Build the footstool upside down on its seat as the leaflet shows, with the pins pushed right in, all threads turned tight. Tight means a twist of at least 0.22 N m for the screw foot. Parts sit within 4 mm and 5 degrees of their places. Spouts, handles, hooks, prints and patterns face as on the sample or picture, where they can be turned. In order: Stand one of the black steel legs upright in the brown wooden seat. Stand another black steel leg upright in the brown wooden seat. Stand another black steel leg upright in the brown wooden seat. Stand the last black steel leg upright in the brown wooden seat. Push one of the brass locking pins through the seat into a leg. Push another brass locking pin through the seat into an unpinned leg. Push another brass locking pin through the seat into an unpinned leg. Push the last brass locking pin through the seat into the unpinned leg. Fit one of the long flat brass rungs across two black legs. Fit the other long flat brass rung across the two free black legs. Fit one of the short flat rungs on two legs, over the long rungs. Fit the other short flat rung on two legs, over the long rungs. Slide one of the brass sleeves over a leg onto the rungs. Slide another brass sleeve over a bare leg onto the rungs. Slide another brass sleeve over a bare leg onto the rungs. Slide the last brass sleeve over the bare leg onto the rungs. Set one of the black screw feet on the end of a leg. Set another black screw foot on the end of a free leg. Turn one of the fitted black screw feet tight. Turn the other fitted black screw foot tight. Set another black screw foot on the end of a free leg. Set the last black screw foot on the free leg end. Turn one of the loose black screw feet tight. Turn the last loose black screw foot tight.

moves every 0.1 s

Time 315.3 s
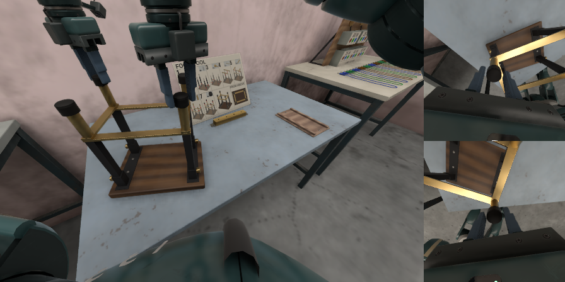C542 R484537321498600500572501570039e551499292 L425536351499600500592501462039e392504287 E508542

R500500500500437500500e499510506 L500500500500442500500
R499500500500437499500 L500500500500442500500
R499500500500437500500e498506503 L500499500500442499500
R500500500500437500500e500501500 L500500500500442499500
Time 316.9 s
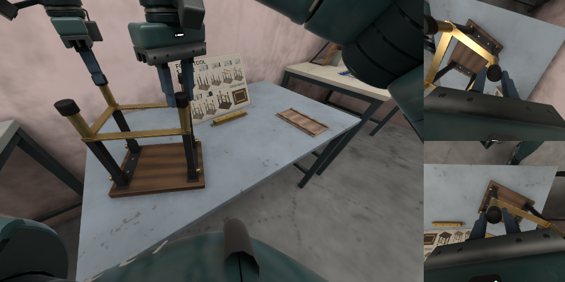C542 R483536322499600500429499430031e550505296 L425536351499600500449500586031e394499285 E508542

L500499500500500500495
R500500500500501500495
L500499500500500500495
R500500500500500500495
R500500500500504500500 L500500500500505500504
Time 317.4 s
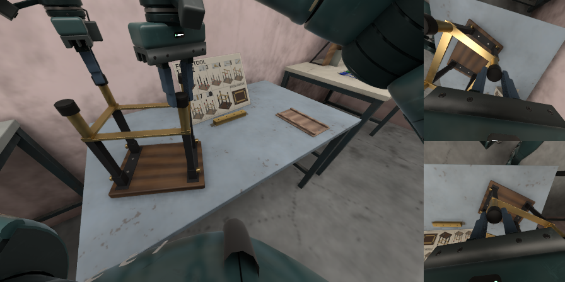C542 R483536322499600499428499430031e550505296 L425536351499600500450500586031e394499285 E508542

R500500500500525500504e501493496 L500500500500525500500
R500500500500548500500 L500501500500548500500
R500500500500560500500e502489494 L500501500500560500500
R500500500500562500500 L500501500500563500500
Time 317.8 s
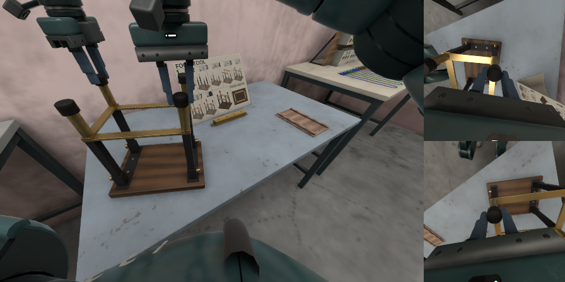C542 R483537322498600500401498489030e550502294 L425536351499600500514500599031e393501286 E508542

R500500500500563500500e501488493 L500501500500563500500e497506502
R500500500500564500500 L500501500500563500500
R500500500500563500500e500488492 L500501500500563500500
R500500500500563500500 L500501500500563500500
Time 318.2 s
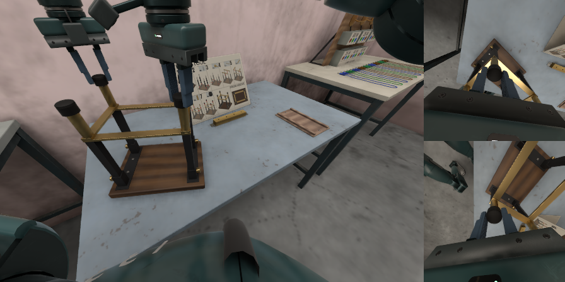C542 R483537322498600500430499571030e551498291 L425536351499600500586501551031e392504287 E508542

R501500500500563500500e499488490 L500501500500563499500e499505502
R501500500500563500500 L501501501500563499500
R501500500500563500500e497487489 L501501500500563500500
R500500500500563500500 L501501500500563499500
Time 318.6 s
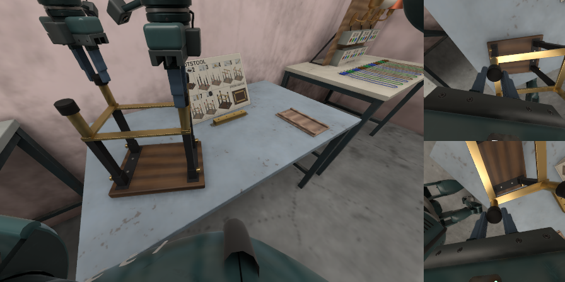C542 R484536321498600500512500599030e550493287 L425536351499600500594501465031e391506288 E508542

R500500500500563500500e495486488 L501501500500563499500e498505502
R500500500500563500500 L501501500500563499500
R500500500500563500500 L501501500500563499500
R500500500500563500500 L501501500500563499500e499504502
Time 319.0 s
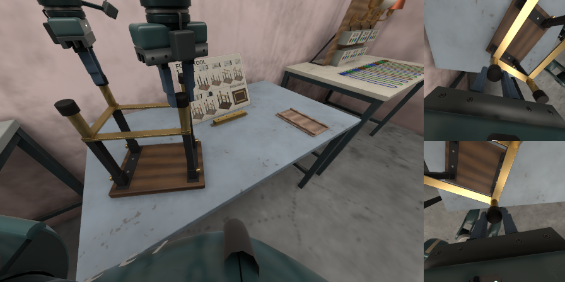C542 R484537321499600500585501553030e548488283 L425536351499600501531501405031e391509290 E508542

R500500500500563500500e499498498 L501501500499563499500
R500500500500563500500e502502502 L501501500499564499500
R500500500500563500500e501502502 L501501500500564499500e500499499
R500500500500563500500e500500500 L500501500500563499500
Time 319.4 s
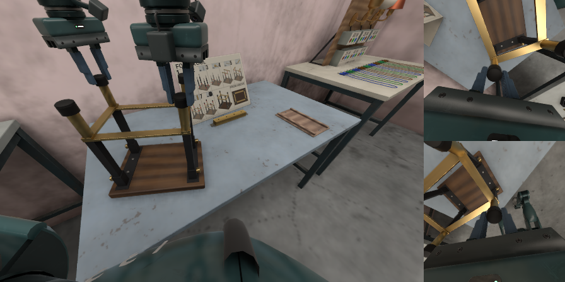C542 R483537321499600500598501478030e548488282 L425536351499600500455500411031e391509290 E508542

R500500500500563500500e501501501 L501501500500563500500
R500500500500563500500e500500500 L501501500500563500500e500500500
R500500500500563500500e500500499 L500501500500563500500e500498499
R500500500500559500500 L500501500500559500500
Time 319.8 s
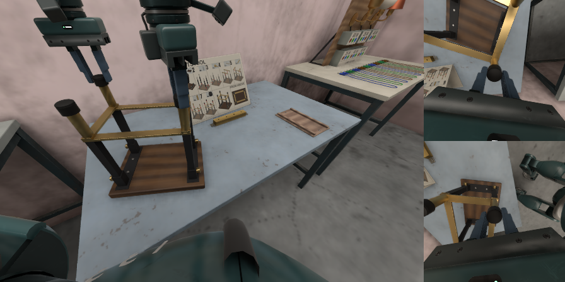C542 R483537321499600499534500406030e547488283 L425536351499600500400499491031e391509290 E508542

R500500500500538500500 L500500500500538500500
R500500500500515500500 L500500500500515499500
R500500500500503500500
hold
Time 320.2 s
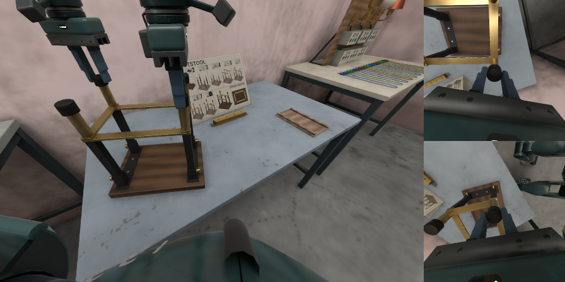C542 R483537321499600499511500401030e547487282 L425536351499600500401499514031e390510290 E508542

L500500500500500500500
R500500500500500500510 L500500500500500500510
R500500500500500500508 L500500500500500500508
hold
hold
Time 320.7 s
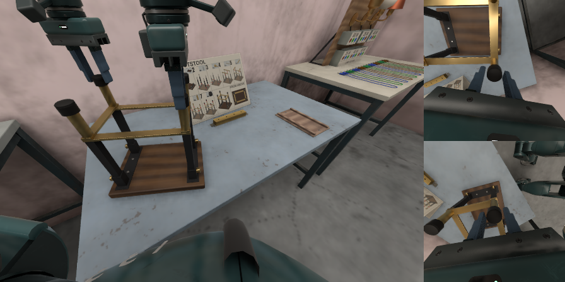C542 R483537321499600499511500401038e547487282 L425536351499600500401499514039e391510290 E508542

R500500500500496500500 L500500500500496500500
R500500500500475500500 L500500500500475500500e500497497
R500500500500452500500 L500500500500452500500
R501500500500440500500e506510511 L501500500500440500500e501494497
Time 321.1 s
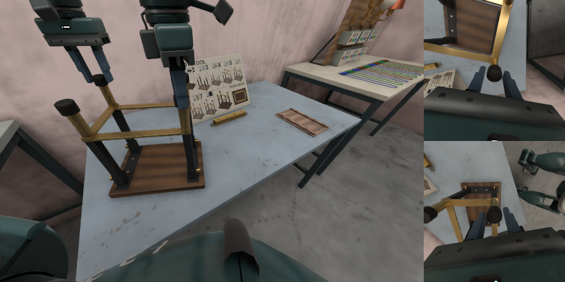C542 R483537321499600500543500410038e548489284 L425536351499600500402499480039e391509290 E508542

R501500500500438500500 L501500500500438500500
R500500499500437500500 L500500500500437500500e501494496
R500501500500437500500e504512510 L500500500500437500500
R500500500500437500500 L500500500500437500500
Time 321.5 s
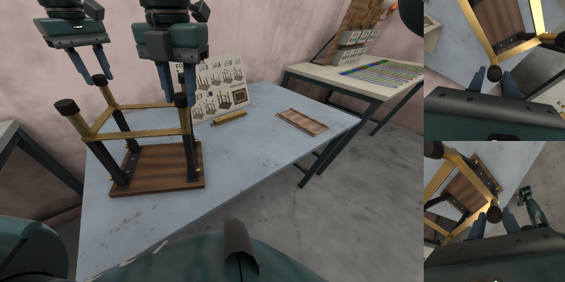C542 R484537321499600500597501477038e550494288 L425536351500600500454500411039e391506288 E508542

R500500500500437500500e503511508 L501500500500437500500e501494497
R500500500500437500500 L500500500500437500500
R500500500500437500500 L500499500500437500500e502493496
R500500500500437500500 L500500500500437500500
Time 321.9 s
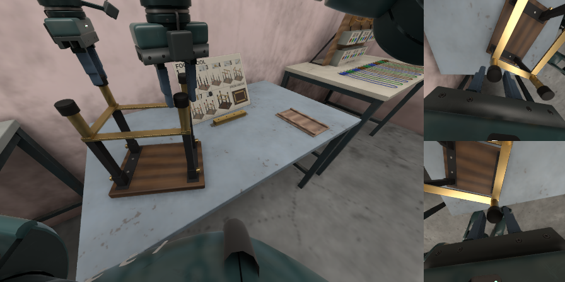C542 R484537321498600500585501552038e551499292 L425536351500600500530500405039e392504287 E508542

R500501500500437500500e500510506 L500500500500437500500e502493496
R500501500500437500500 L500500500500437500500
R500500500501438500500 L500500500500437500500e503492496
R499500501501437500500e499505503 L500500500500437500500
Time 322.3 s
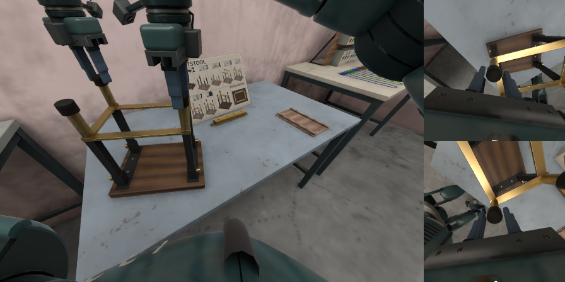C542 R484537321498600500501500600038e551503295 L425536351499600500597501475039e393501286 E508542

R499500501500437500500e498500500 L500500500500437500500
R499500500500437499500e498500500 L500500500500438500500e501498499
R500500500500437500500e500499499 L500500500500437500500
R500500500500437500500 L499500500500437499500
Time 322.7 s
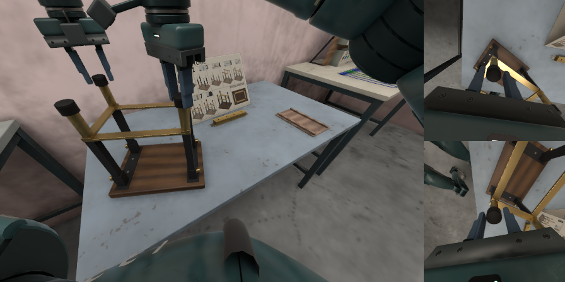C542 R483537321498600500422499563038e551503295 L425536351499600500580501559039e393499285 E508542

R500500500500437500500e500498499 L500499500500437500500e499502500
R500500500500437500500e500498499 L500500500500437500500
R500499500501437500500e500497498 L500501500500437500500e499501501
R500500500500437500500e500500500 L501500500500437500500
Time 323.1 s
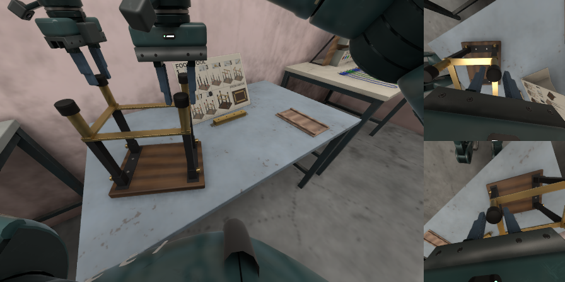C542 R484537321499600499400498490038e550503294 L425536351500600500515500599039e394499285 E508542

R500500500500441500495 L500500500500441500495
R499500500500462500500 L500500500500462500500
R499500500500485500495 L500500500500485500500
R500500500500498500495
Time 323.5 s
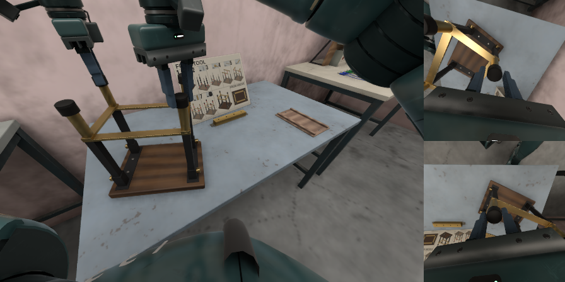C542 R483537322499600500429499430032e550505295 L425537351499600500450500587039e394498284 E508542

hold
R500500500500500500495 L500500500500500500495
R500500500500500500495
R500500500500500500504 L500500500500500500495
hold
L500500500500500500495
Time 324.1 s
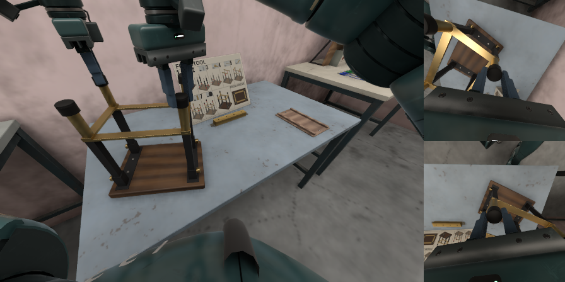C542 R483537322499600500429499430031e550505295 L425536351499600500450500586031e394498284 E508542

R500500500500504500500 L500500500500504500500
R500500500500525500500e501494496 L500500500500525500504
R500500500500548500500 L500500500500548500500
R500500500500560500500e502489493 L500500500500560500500
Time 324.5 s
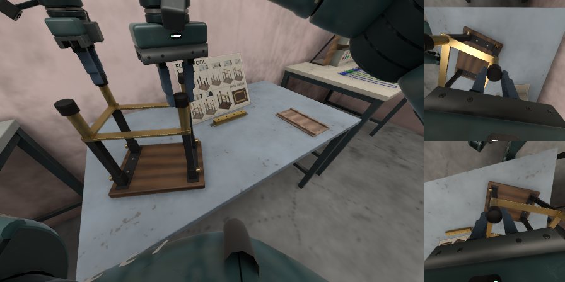C542 R483537322499600500415499448031e550503294 L425536351499600500471500596030e393500285 E508542

R500500500500563500500 L500500500500563500500
R500500500500563500500e502488492 L500500500500563500500
R500500500500563500500 L500500500500563499500
R501500500500563500500e501488492 L500500500500563499500e497506502
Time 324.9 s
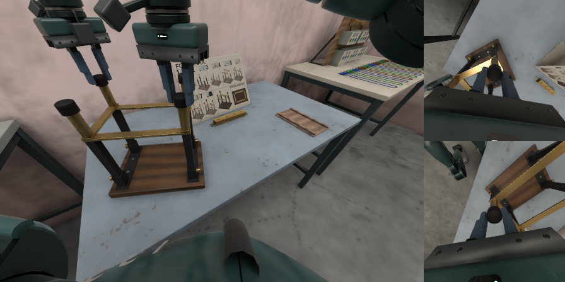C542 R483537322498600500410499544031e551498291 L425536351499600500565501576030e392504287 E508542

R501500500500563500500 L500500501500563499500
R501500500500563500500e499487490 L500500501501563499500
R500500500500563500500 L500500501500563499500e499505502
R500500500500563500500 L501500501500563499500
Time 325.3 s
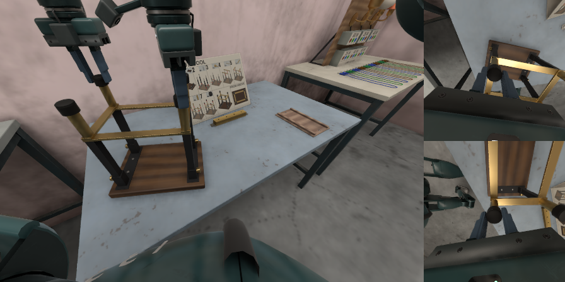C542 R484537322498600500478500598031e550493288 L425536351499600500600501497030e391506288 E508542

R500500500500563500500e496488489 L501500501500563499500
R500500500500563500500 L501500501500563499500
R500500500500563500500e495487488 L501500500500563499500e499504502
R500500500500563500500e497492492 L502501500500563499500
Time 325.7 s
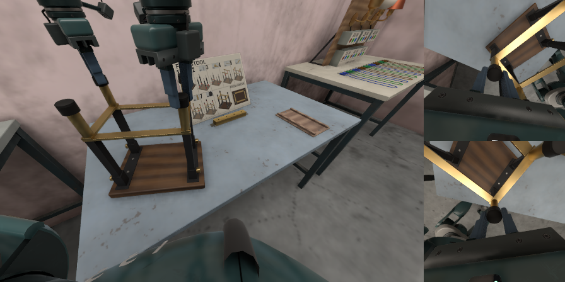C542 R484537321499600500563501578031e548488283 L425536351499600500561501420030e391508289 E508542

R500500500500563500500e499498497 L502501500500563499500
R500500500500563500500 L502501500499563499500
R500500500500563500500e500500500 L501501500499563499500e500505503
R500500500500563500500e502502502 L501501500499564499500e500498499
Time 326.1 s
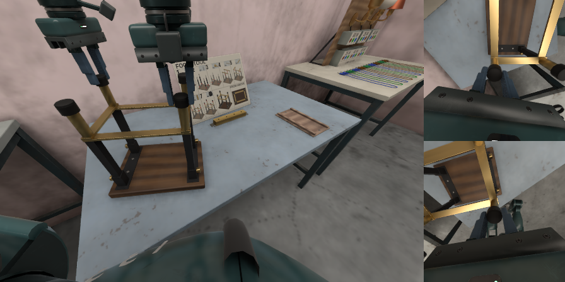C542 R483537321499600500600501500031e547487282 L425536351499600501476500403030e391510290 E508542

R500500500500563500500e501501501 L501501500499564499500
R500500500500563500500e500500499 L501501499500563499500
R500500500500563500500e501501500 L501501499500563500500
R500500500500563500500e501501501 L501501499499563500500
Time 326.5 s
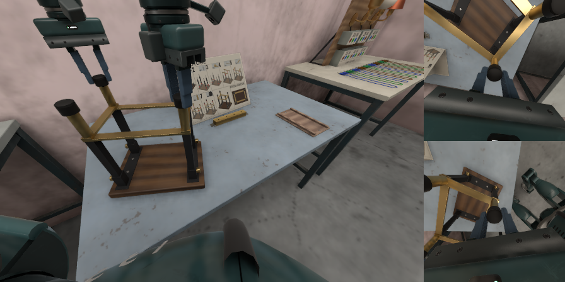C542 R483537321499600500562500422031e547488283 L425536351499600501409500459030e390510290 E508542

R500500500500559500500e500500500 L500501500499559500500
R500500500500538500500 L500501499500538500500
R501500500500515500500 L500501499500515500500
hold
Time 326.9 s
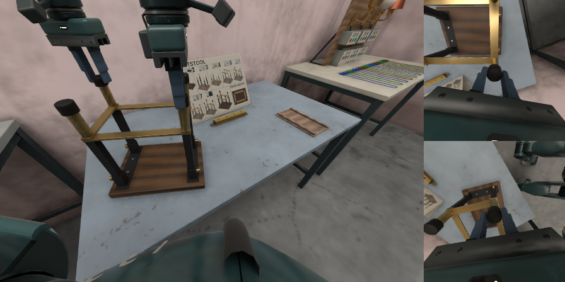C542 R483537321499600499511500401031e547488282 L425536351499600501401499514030e390512291 E508542

hold
R500500500500500500510 L500500500499500500510
R500500500500500500508 L500500500499500500508
R500500500
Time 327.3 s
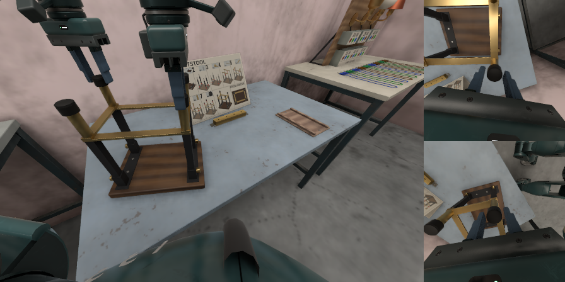C542 R483537321499600499511500401040e547488282 L425536351499600500401499514040e390511291 E508542

hold
R500500500500496500500 L500500500500496500500
R500500500500475500500 L500500500500475500500
R500500500500452500500 L500500500500452500500e501490494
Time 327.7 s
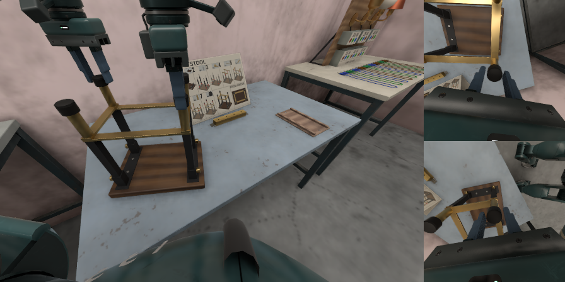C542 R483537321499600500516500401039e548489283 L425536351499600500400499509038e390511291 E508542

R500501500500440500500 L500500500500440500500e501486492
R500500499500438500500 L500499500501437500500
R500500500500437500500e505511509 L500500500500437500500e501494496
R501500501500437500500 L500501500500437500500
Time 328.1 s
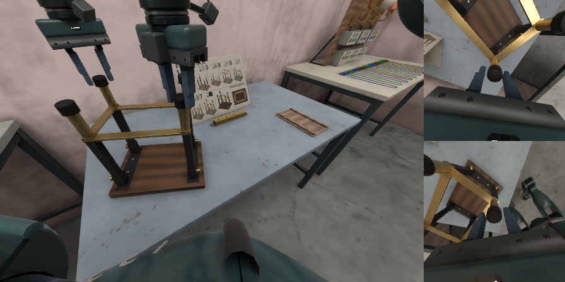C542 R483537321499600500590501456039e550494288 L425537351500600500435500424038e391507289 E508542

R501500500500437500500 L500500500500437500500e502493497
R500500500500437500500 L501500500500437500500
R500501500500437500500e501510507 L500499500500437500500
R500500500500437500500 L500500500500437500500
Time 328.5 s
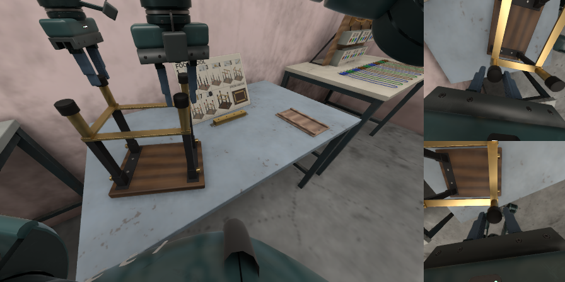C542 R484537321498600500595501532039e551499292 L425537351500600500508500400038e391505287 E508542

R500500500500437500500 L500500500500437500500e503492497
R499500500500437500500 L500500500499437500500
R500501500501437500500e499509506 L500499500500437500500
R500500500501437500500e500504503 L500500500500437500500
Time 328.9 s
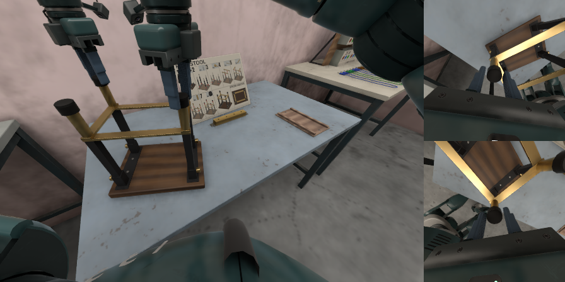C542 R484537321498600500523500597039e551503294 L425536351500600500589500454038e392502286 E508542

R500500500500437500500e500500500 L500500500500437500500
R499500500500437500500 L500500500500437500500
R499500500500437500500e499499499 L500500500500437500500
R500500500500437500500 L500500500500437500500
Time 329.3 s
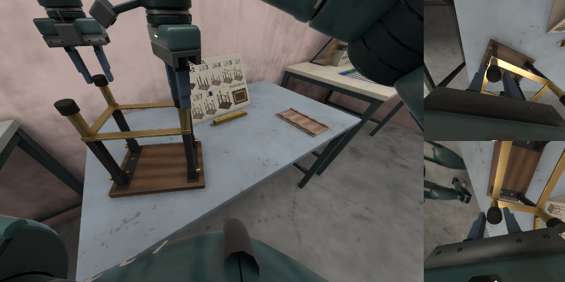C542 R483537321498600499439499579039e551504295 L425537351499600500592500540038e393500285 E508542

R500499500501437500500e500497499 L500500500500437500500
R500501501501437500500e500498499 L500500500500437500500e498503501
R500500500500437500500e499497499 L500500500500437500500
R500500500500437500500e499500500 L499501500500437500500e498504502
